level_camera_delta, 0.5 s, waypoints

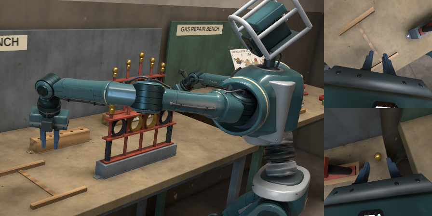R 122 627 2264, -50 73 46, 68 0 74, 48. L -288 548 1293, -1 97 26, 100 0 5, 26. Base. Camera 700, 3 29 96, 99 -12 0

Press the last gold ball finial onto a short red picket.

R480526517500500500500 L500500500500500500500 B500500500
